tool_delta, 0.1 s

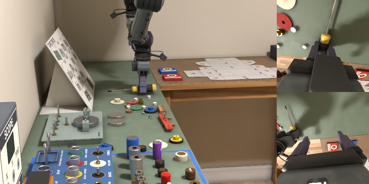R -28 347 2019, -1 100 -3, -14 2 99, 94. L 10 501 1827, -2 100 -1, -7 0 100, 32. Base. Camera 526, 0 27 96, 100 2 0

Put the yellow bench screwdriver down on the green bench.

R500500500 L500500506500500500468
